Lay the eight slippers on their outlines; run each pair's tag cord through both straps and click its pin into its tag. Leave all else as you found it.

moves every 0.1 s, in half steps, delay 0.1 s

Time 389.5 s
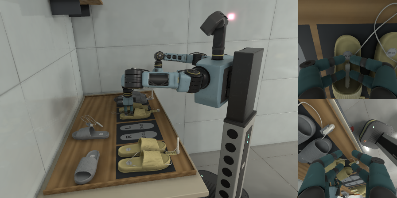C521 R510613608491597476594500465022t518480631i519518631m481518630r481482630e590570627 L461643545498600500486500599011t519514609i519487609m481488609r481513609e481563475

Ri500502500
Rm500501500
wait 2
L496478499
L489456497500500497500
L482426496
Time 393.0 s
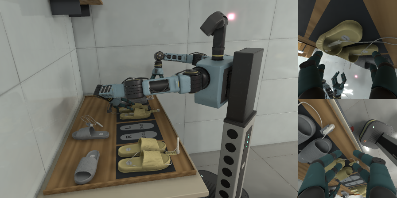C521 R510613608491597476594500465026t518479631i519521631m481521631r481479631e590570627 L455629549553566554419519556112t519566631i519434631m481434631r481566631e482573470

Lt500463503i500481489m500481489r500519489
Lt500464499i500484489m500483488r500516489
Lt500465494i500489492m500488491r500511492
Lt500467489i500492494r500508494
Lt500472489
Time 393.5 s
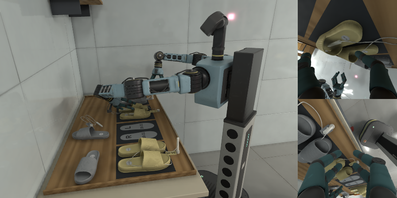C521 R510613608491597476594500465026t518479631i519521631m481521631r481479631e590570627 L455629549553566554419519556092t519520632i519413618m481412618r481588618e482573470

Lt500479490m500499499
Lt500489495
hold
hold
L507518498
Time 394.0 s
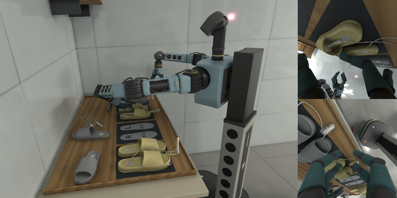C521 R510613608491597476594500465026t518479631i519521631m481521631r481479631e590570627 L455629549553566554419519556066t519490620i519408615m481408615r481592615e482573470

L511538500
L517548500
L521546501
L525530503
L531516502
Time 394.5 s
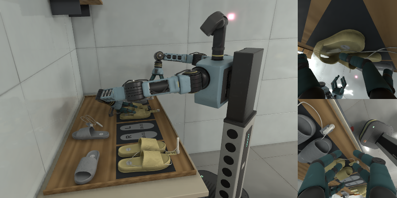C521 R510613608491597476594500465026t518479631i519521631m481521631r481479631e590570627 L457637549553566554419519556066t519490620i519408615m481408615r481592615e482576470

L535504504
L540500505
L544498507
L547498506
L550498506
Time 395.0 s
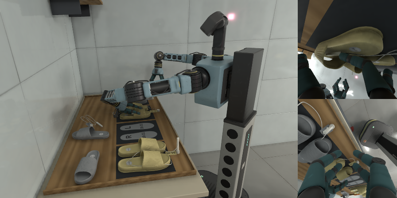C521 R510613608491597476594500465026t518479631i519521631m481521631r481479631e590570627 L465638550553566554419519556066t519490620i519408615m481408615r481592615e483576466

L551498505
L550498506
L545498505
L533498504
hold
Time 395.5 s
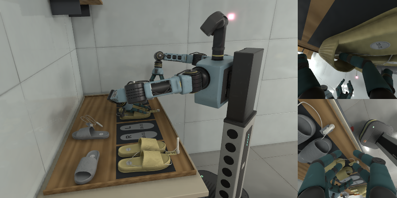C521 R510613608491597476594500465026t518479631i519521631m481521631r481479631e590570627 L474638551552566554419519556066t519490620i519408615m481408615r481592615e484575461

hold
hold
hold
L483496497
L465490496
L443476495
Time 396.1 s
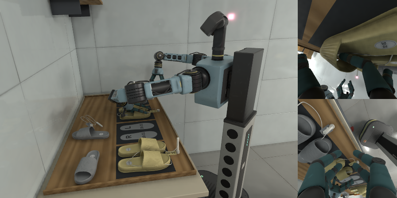C521 R510613608491597476594500465026t518479631i519521631m481521631r481479631e590570627 L474638551553566554419519556066t519490620i519408615m481408615r481592615e484575460

L438458495
L442436494e493478524
L455420495
L469424495
L482438496
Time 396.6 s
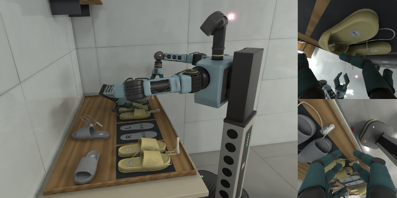C521 R510613608491597476594500465026t518479631i519521631m481521631r481479631e590570627 L462627550553566554419519556066t519490620i519408615m481408615r481592615e483572464

L490462499
hold
L500494500501500499500
L503498500
hold
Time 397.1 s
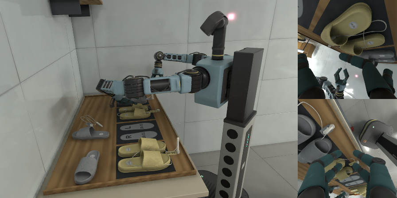C521 R510613608491597476594500465026t518479631i519521631m481521631r481479631e590570627 L460621550553565554419519556066t519490620i519408615m481408615r481592615e483570465

hold
L520498500497510511500t500521503i500538516m500538516r500462516
L538496501492522523500t500535496
L567494503486540540500t500534490
L588492505481552551500t500511487i500520503m500519503r500480503
L605492504477562561500t500498492i500515501m500514501r500485501
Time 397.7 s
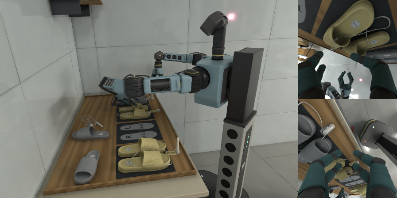C521 R510613608492597476594500465026t518479631i519521631m481521631r481479631e590570627 L463621550552570549422515561061t519514620i519436629m481437629r481564629e483568464

L612492506475566565500t500497496i500513497m500513498r500486497
L615494506475570568500t500497499i500513490m500512492r500487490e499450533
L613498504475570568500i500516485m500514486r500484485e499446550
L609512503477566564500i500516484m500516483r500485484
L598528500479558555500i500512487m500513486r500488487
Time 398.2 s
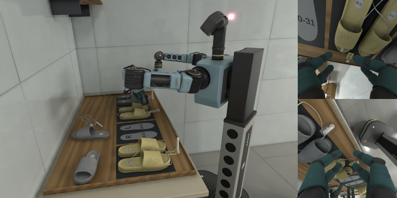C521 R510613608492597476594500465026t518479631i519521631m481521631r481479631e590570627 L487620550524596513460498591040t519518609i519461623m481460625r481539623e483558467

L568542499486540537500i500509491m500510490r500491491
L537546500i500508495m500509494r500492495
L513536498499508507500i500509497m500509497r500491497
Li500503499m500504499r500496499
L501506499500500500500t500496497i500505496m500505496r500495496
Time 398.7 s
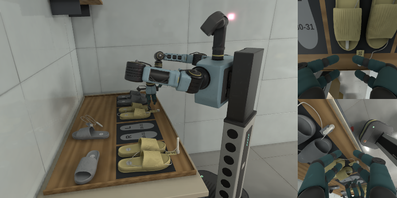C521 R510613608491597476594500465026t518479631i519521631m481521631r481479631e590570627 L499627550500600500486500599024t519517609i519476610m481476610r481524610e483554477

Lt500499500i500504500m500504500r500496500
Lt500497498i500506497m500506497r500494497
Lt500495496i500511494m500511494r500489494
L500512497t500502501i500501501m500501501r500499501
L499532496
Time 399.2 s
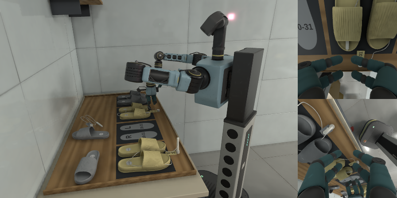C521 R510613608491597476594500465026t518479631i519521631m481521631r481479631e590570627 L499629550500600500486500599012t519513607i519485607m481485607r481515606e483555478

L496554496
L494566497500502500500
L494564497
L497552497e497516511
L501534499
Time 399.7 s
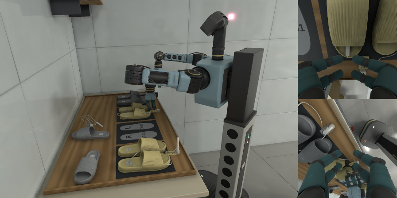C521 R510613608491597476594500465026t518479631i519521631m481521631r481479631e590570627 L498639550500600500487500599016t519517609i519484609m481484609r481516609e482559479

L501518499
hold
hold
hold
hold
hold
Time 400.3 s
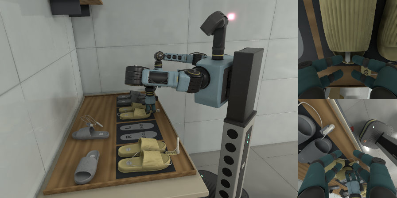C521 R510613608491597476594500465026t518479631i519521631m481521631r481479631e590570627 L497644550500600500487500599017t519517609i519484609m481484609r481516609e482560480

Lt500495500i500505500m500505500r500495500
hold
Lt500495500i500505500m500505500r500495500
Lt500495500i500505500m500505500r500495500
Lt500495500i500505500m500505500r500495500
Lt500495500i500505500m500505500r500495500
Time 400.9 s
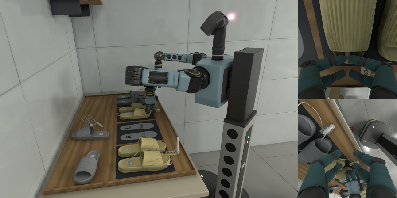C521 R510613608491597476594500465026t518479631i519521631m481521631r481479631e590570627 L497644550500600500487500599004t519510609i519490609m481490609r481510609e482560480

Lt500501500i500499500m500505500r500495500
Lt500499499i500502499m500501499r500499499
Lt500498498i500504497m500502497r500498497
Lt500496498i500505497m500503497r500497497
hold
hold
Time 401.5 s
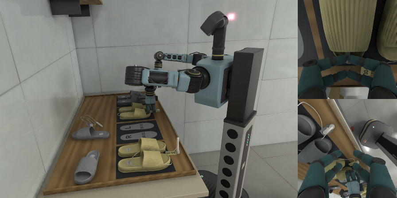C521 R510613608491597476594500465026t518479631i519521631m481521631r481479631e590570627 L497644550500600500487500599000t519508609i519491609m481494608r481506608e482560480

hold
L521494501
L541488504
L562482508
L577480510501500499500
L582470510500500492500
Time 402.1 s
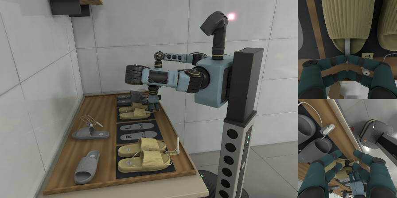C521 R510613608491597476594500465026t518479631i519521631m481521631r481479631e590570627 L502642550500600500487500599000t519508609i519491609m481494608r481506608e482560482

L585458510503500483500
L581444509503500475500
L578436509504500470500
L575430509504500467500
L575428509505500466500
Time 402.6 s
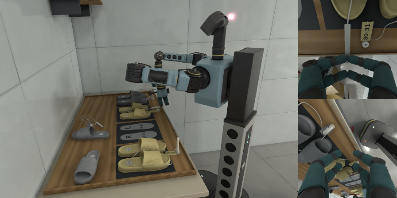C521 R510613608491597476594500465026t518479631i519521631m481521631r481479631e590570627 L521632553513599502487500599000t519508609i519491609m481494608r481506608e482558485

L575428509505502466500
L568432510508508469500e501494499
L537454511518530487500e500496494
L497478511530552507500e498500484
L465500510541570524500e498506473
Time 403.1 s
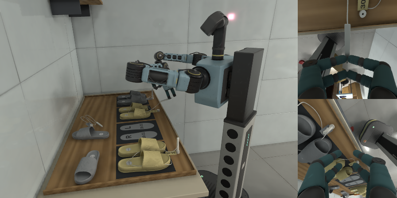C521 R510613608491597476594500465026t518479631i519521631m481521631r481479631e590570627 L534619555531595507496494600000t519508609i519491609m481494608r481506608e482556484

L448512511547580535500e497508460
L441518509551584539500
L438518509551584542500
L438520509551584542500
R501498496499500501500 L438520509551584542500
